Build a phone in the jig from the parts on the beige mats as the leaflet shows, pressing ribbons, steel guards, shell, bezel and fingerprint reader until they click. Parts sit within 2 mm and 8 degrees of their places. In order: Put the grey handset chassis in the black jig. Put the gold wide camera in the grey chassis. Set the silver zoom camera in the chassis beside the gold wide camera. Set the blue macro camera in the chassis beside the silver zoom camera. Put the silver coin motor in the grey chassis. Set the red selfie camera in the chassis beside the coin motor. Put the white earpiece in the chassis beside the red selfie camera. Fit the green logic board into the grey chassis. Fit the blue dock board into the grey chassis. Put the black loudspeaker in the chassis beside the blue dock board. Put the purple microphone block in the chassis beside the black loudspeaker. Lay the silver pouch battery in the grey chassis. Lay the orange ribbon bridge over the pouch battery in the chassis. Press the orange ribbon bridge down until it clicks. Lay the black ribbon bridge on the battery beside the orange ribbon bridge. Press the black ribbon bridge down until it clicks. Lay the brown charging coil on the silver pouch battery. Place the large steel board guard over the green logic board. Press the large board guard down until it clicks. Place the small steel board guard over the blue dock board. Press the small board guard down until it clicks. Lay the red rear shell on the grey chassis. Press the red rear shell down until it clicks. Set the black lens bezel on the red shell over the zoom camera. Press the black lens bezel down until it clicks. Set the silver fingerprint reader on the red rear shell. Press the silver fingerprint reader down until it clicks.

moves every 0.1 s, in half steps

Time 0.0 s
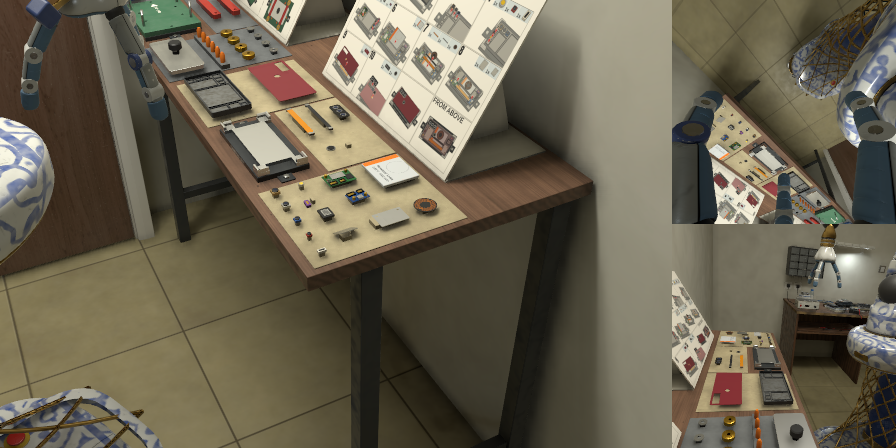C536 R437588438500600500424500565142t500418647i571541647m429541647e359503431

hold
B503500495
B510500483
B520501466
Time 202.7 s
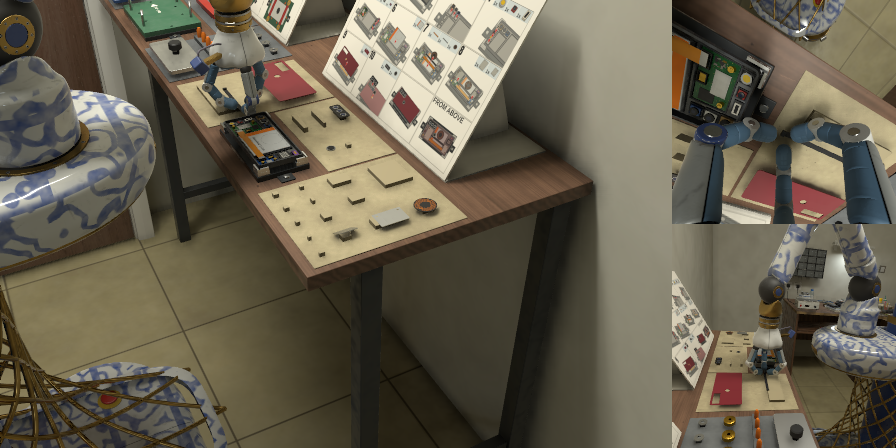C536 R458652544501600500458501591021t500481633i516509633m484509633e430519514

hold
Rm500500499
hold
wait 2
R504492500500492500500t500494500i505503500m495503500
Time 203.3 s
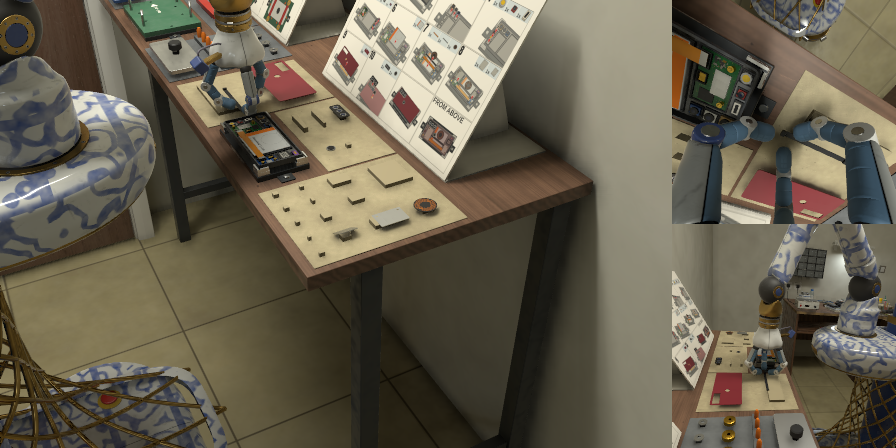C536 R458652544501600499457501590024t500480633i517510633m483510632e430519514

R509486499500482500500t500487500i510505500m490506500
R519486501500474500500t500485500
R527490503500468500500t500492500i506503500
R526494505500470500500t500499500
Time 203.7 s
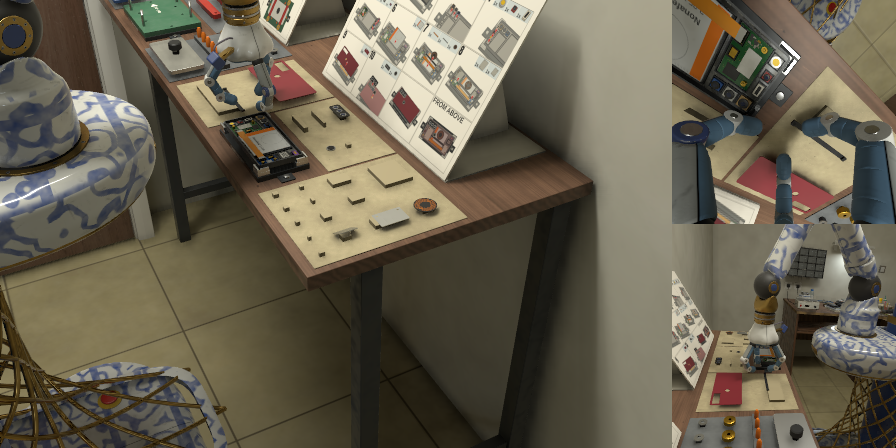C536 R462650545501600500440501580047t500466633i526515633m474515633e432519512

R519498501500478500500t500503500
R509500499500488500500
hold
hold
R500500500500500500500
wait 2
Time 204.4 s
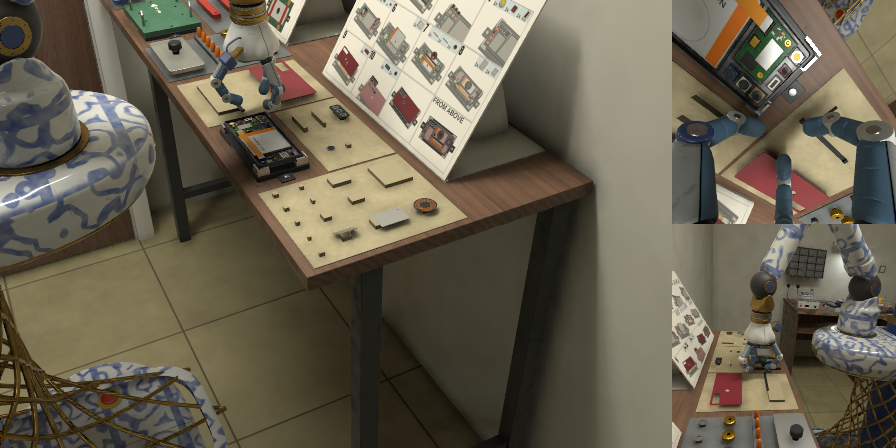C536 R464650545501600499434501575046t500469633i527515633m473515633e434519511

hold
R500488500501494498500
R500476500501486498500
R498460499501480498500
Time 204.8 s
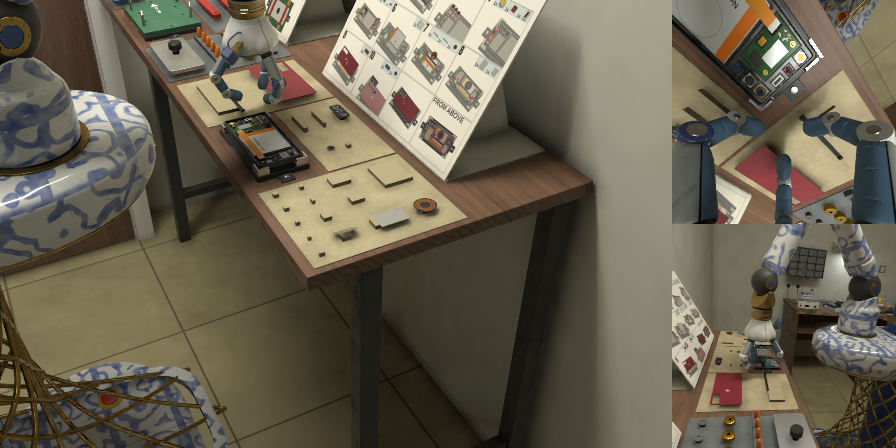C536 R464646545502600500429501571046t500469633i527515633m473515633e433518510

R494454500501476498500t500501500i497499500m502499500
R483474504501474498500t500503500i495498500m504498500
R475504507501474498500t500503500m504498500
R480532507502474496500t500503500i495497500m504498500
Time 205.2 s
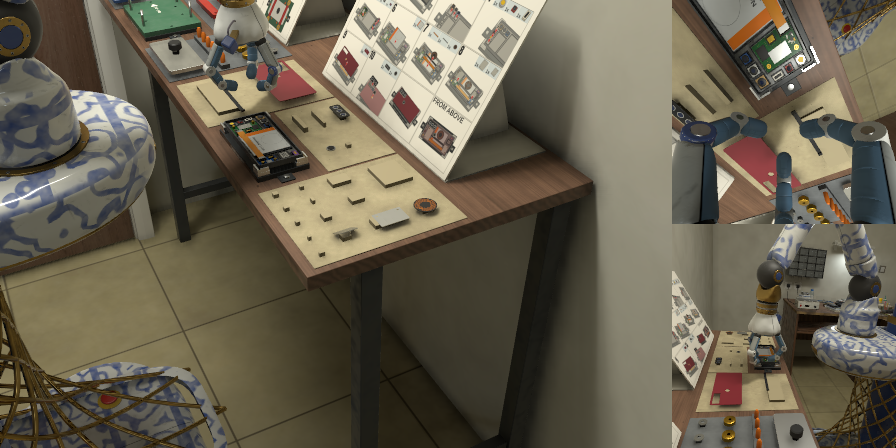C536 R461643546503600501417502556039t500472633i523513633m476514632e430515506

R488548502502474496500t500503500i499499499m502499500
R496544500502478496500t500503499i497498498m503498499
R497530501501484498500t500501500i499499500m502499500
R498514499i499499500
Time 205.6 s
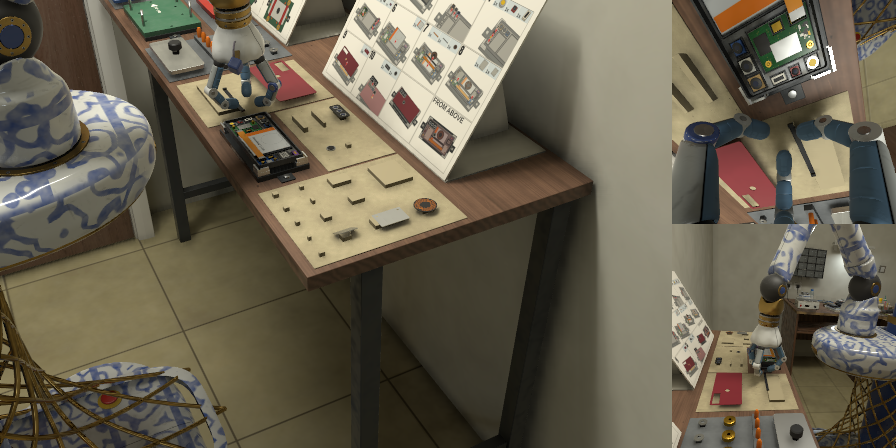C536 R460651546505600503410503544033t500474632i520512632m479512632e433518510

R500504500500496500500t500502499i496498498m503498498
Rt500501500i499500500m500499500
Rt500502499i497499499m503498499
Rt500501501i502501502m499501502
R501502498t500502500i499499500m502499500
R501506498t500501501i502501501m499501501
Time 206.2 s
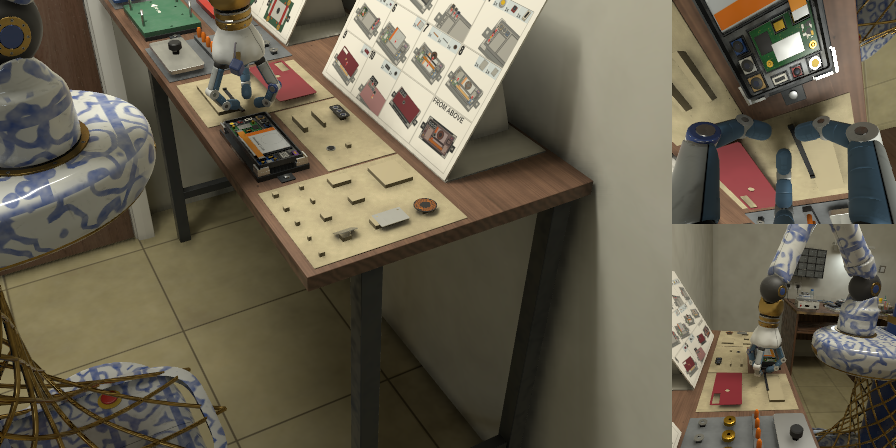C536 R460652546505600503410503543029t500477632i519511632m481511632e433519510

R500510500
R500510500
R500508500
hold
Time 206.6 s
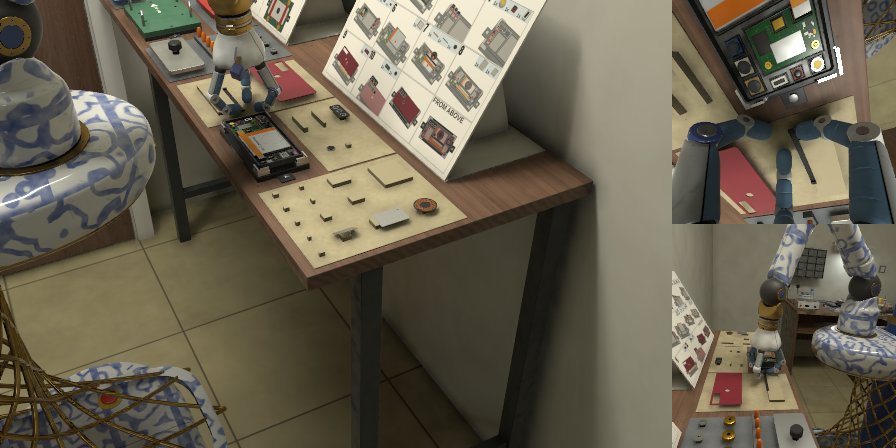C536 R460654546505600503410503543030t500477633i520512632m480511633e434520512

R500502500
hold
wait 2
R502500501
R504500502
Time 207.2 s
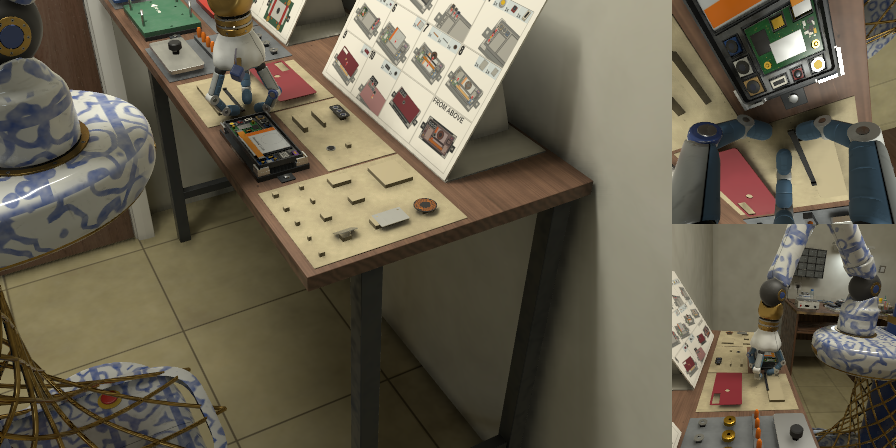C536 R460654546505600503410503543030t500477633i520512632m480511633e434520512

R506500502
R507500503
R507500503
R507498503
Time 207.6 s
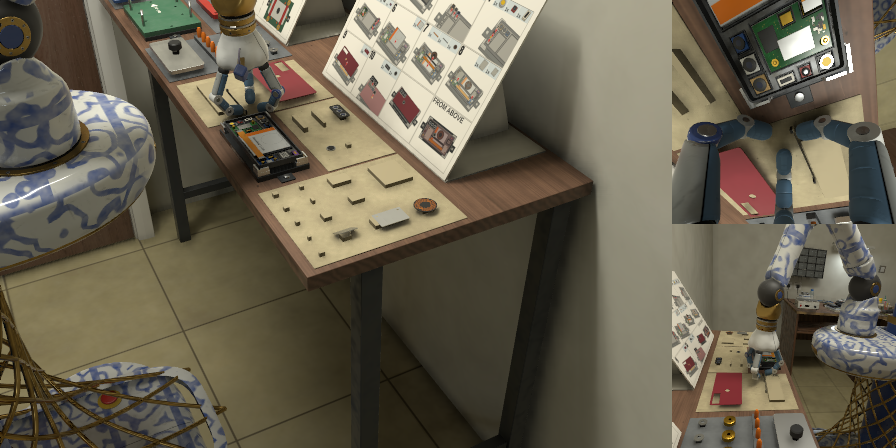C536 R461654547505600503410503543030t500477633i520512632m480511633e435521512

R507498503
R507500503
R507500503
R507498505
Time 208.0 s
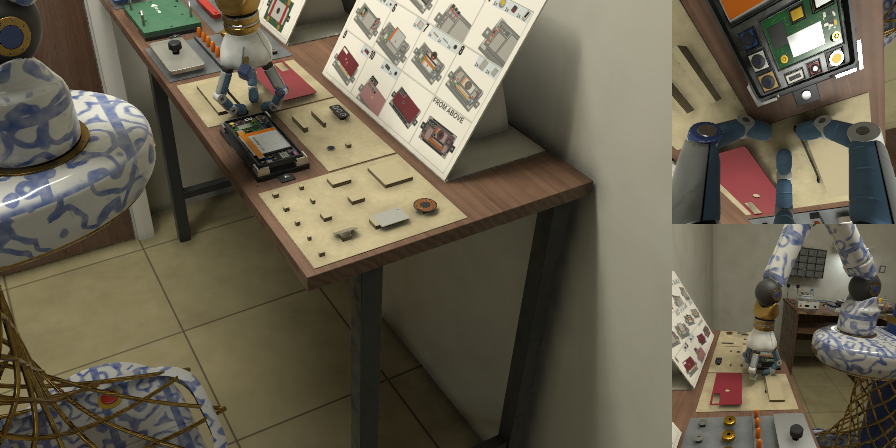C536 R463654547505600502410503543030t500477633i520512632m480511633e436521512

R507498505
R504500502
hold
hold
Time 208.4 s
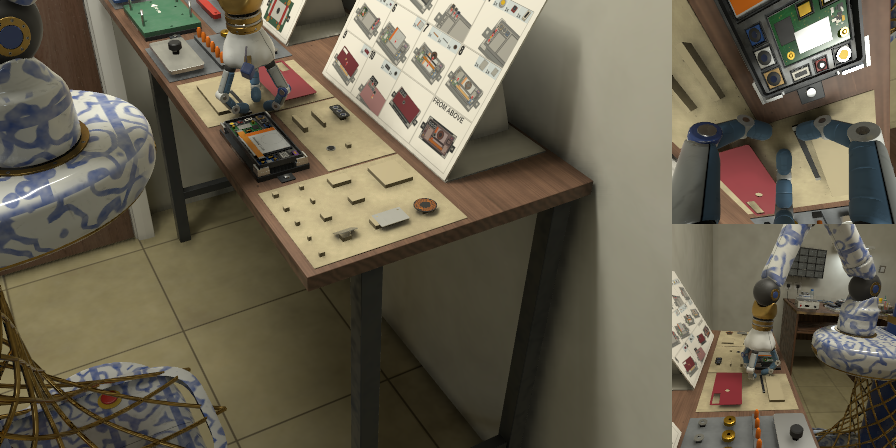C536 R464654548505600503410503543030t500477633i520512632m480511633e436522512

hold
R498498499
R496498498
R494500498501502498500
R495500496
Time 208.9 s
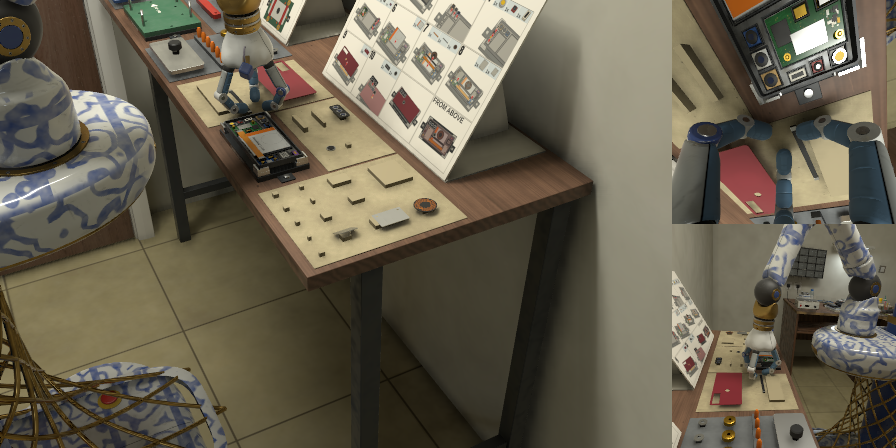C536 R463654548505600503410504543030t500477633i520512632m480511633e436521512

R497500497500500500500
hold
hold
hold
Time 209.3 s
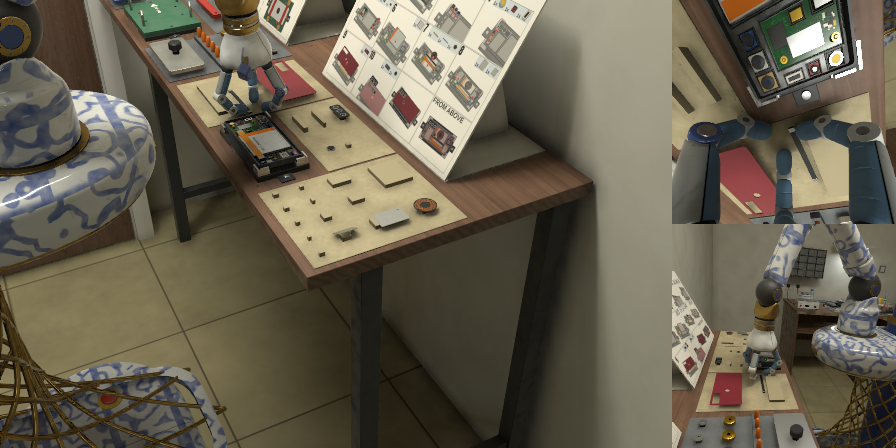C536 R463654547505600503410504543030t500477633i520512632m480511633e436521512

R499498502501516498500
R499496502503532497500
R497492501503538497500
R497490501502538496500t500497500i502501500m498501500
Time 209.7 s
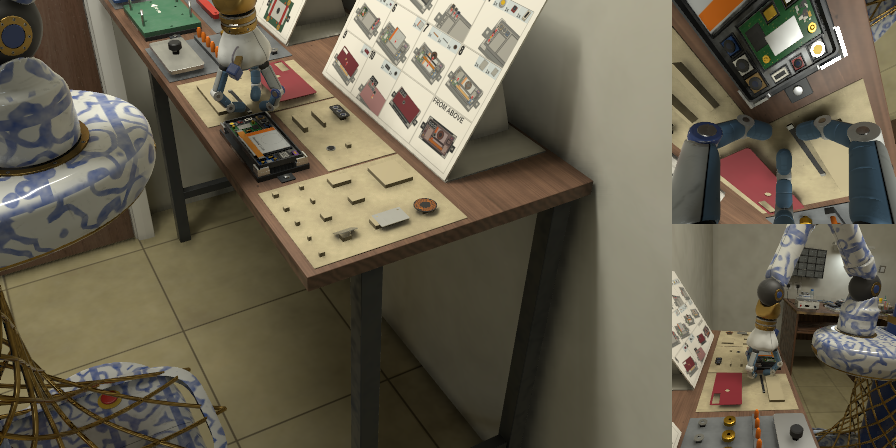C536 R462653548507600503419504559030t500477633i520512632m480511633e433520513

R495488507500538496500t500492500i507504500m493504500
R493488510500538494500
R492490514502538494500
R489494515502538496500e461500527
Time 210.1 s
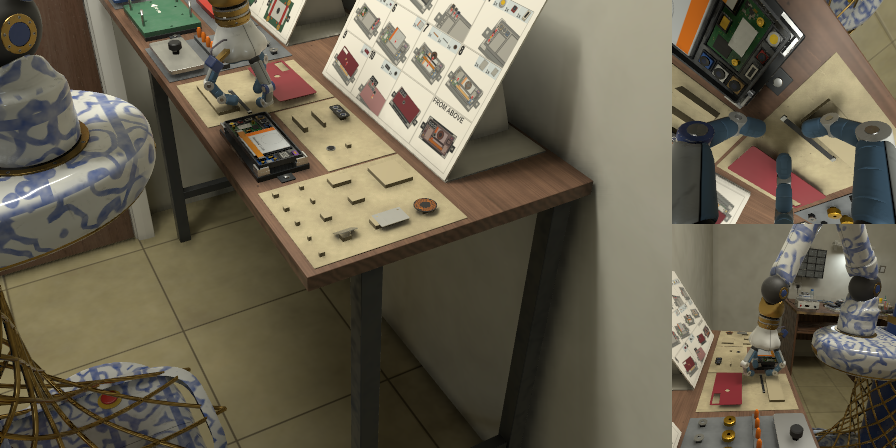C536 R461651549512599501439506579044t500470633i526515632m474515633e426519517

R487494516500538496500e459502530
R486494518500538496500e460504529
R487494516500538496500e465506526
R489496515500538496500e466508525
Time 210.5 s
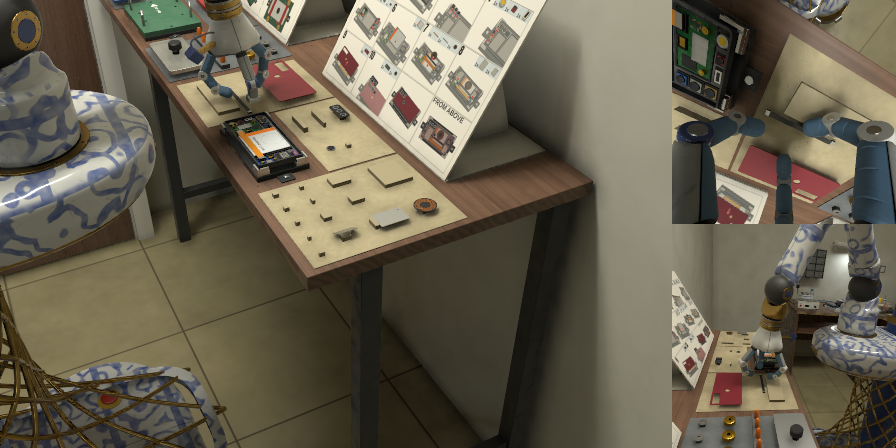C536 R459650553515599498464507593046t500469633i527516633m473515633e418520523

R489498517498538495500e468510525
R487500516498538495500e468512525
R487500516498538495500
R489500517498538495500
